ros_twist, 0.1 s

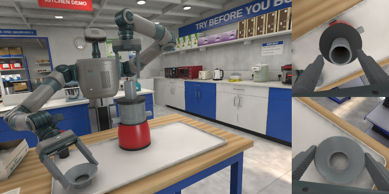R 831 -120 41, 55 53 -64, 69 -72 0, 109. L 615 119 344, 2 -1 -100, 17 99 -1, 78. Camera 1389 -41 390, -94 29 -19, 30 95 -7

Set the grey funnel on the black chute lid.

right_twist: {linear: {x: 0.000, y: 0.000, z: 0.000}, angular: {x: 0.00, y: 0.00, z: 0.00}}
right_gripper: {position: 0.099}
left_twist: {linear: {x: -0.013, y: 0.033, z: 0.040}, angular: {x: -0.15, y: -0.18, z: 0.68}}
left_gripper: {position: 0.078}
